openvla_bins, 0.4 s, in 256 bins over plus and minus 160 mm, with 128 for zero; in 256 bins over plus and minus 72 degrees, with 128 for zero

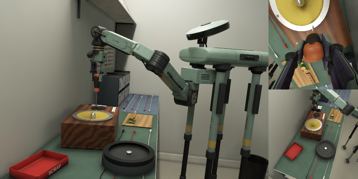R -205 -63 1258, -7 99 16, -88 -13 46, 31. Base. Camera 462, 7 -99 -15

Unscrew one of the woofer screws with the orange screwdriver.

129 122 128 128 128 128 0 128 128 128
